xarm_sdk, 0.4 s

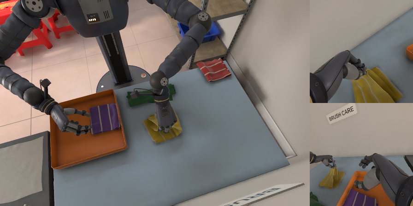R 562 -159 172, 16 81 -57, 98 -4 22, 50, tips 14 14 124, 23 79 125, 6 79 125, -10 40 66, -21 39 59. L 658 124 97, 10 -9 -99, -99 0 -10, 0, tips 14 -39 125, 24 -50 126, 5 -50 126, -10 -43 56, -22 -42 51. Base. Camera 900 45 847, -44 11 -89, 30 95 -3
right.set_servo_cartesian([562.2, -159.5, 172.3, 159.2, -52.5, 104.4])
right.set_gripper_position(447)
right.move_thumb(14.5, 13.7, 123.9)
right.move_index(23.5, 79.3, 125.0)
right.move_middle(6.3, 79.0, 125.3)
right.move_ring(-9.8, 40.1, 65.7)
right.move_little(-21.3, 38.9, 59.4)
left.set_servo_cartesian([658.3, 124.0, 97.3, -174.0, -4.9, -90.6])
left.set_gripper_position(0)
left.move_thumb(14.3, -38.8, 125.3)
left.move_index(24.2, -49.7, 125.6)
left.move_middle(5.0, -50.0, 126.5)
left.move_ring(-10.1, -42.6, 55.6)
left.move_little(-21.9, -41.6, 50.8)
base.move(0.0, 0.0, 0.0)

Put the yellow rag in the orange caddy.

right.set_servo_cartesian([561.6, -159.9, 177.0, 159.4, -53.1, 103.7])
right.set_gripper_position(367)
right.move_thumb(15.5, 18.7, 123.9)
right.move_index(23.5, 74.6, 125.0)
right.move_middle(6.3, 75.0, 125.3)
right.move_ring(-9.9, 40.2, 65.5)
right.move_little(-21.2, 39.0, 59.5)
left.set_servo_cartesian([657.2, 126.7, 108.2, -173.5, -6.8, -91.0])
left.move_thumb(16.6, -57.9, 118.6)
left.move_index(21.4, -42.1, 122.3)
left.move_middle(5.0, -40.5, 121.3)
left.move_ring(-10.6, -42.3, 56.0)
left.move_little(-21.4, -41.7, 51.1)
